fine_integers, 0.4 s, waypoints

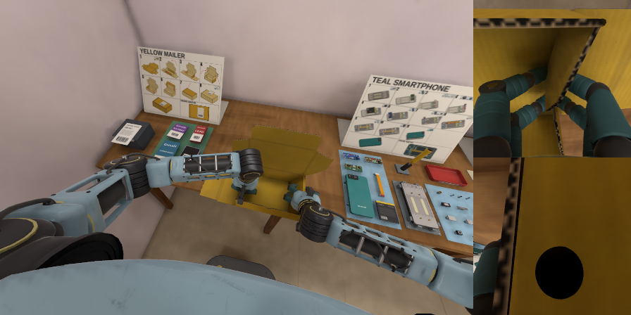R 428 -157 30, 70 -5 -72, 8 100 1, 34, tips 18 -15 131, 19 36 132, -19 24 131, -19 -17 131. L 415 54 15, 15 8 -99, 4 100 8, 0, tips 19 3 129, 19 -12 128, -19 -5 127, -19 10 129. Base. Head 12 55. Camera 126 23 629, 56 11 -82, 21 -98 0
42834,-15685,3030,934,23665,-281,3424,1814,-1471,13111,1857,3573,13155,-1857,2394,13137,-1857,-1657,13072,41459,5449,1536,652,29920,1205,0,1883,263,12879,1857,-1158,12752,-1857,-520,12681,-1857,955,12874,0,0,0,2088,9594

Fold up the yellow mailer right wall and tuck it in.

42962,-15793,2814,923,23711,-329,3434,1914,-1471,13111,1857,3584,13062,-1857,2308,13096,-1857,-893,13114,41533,5503,98,604,29703,1211,0,1787,-166,12858,1857,-374,12544,-1857,265,12336,-1857,-143,12374,7,-65,-3,2025,9594
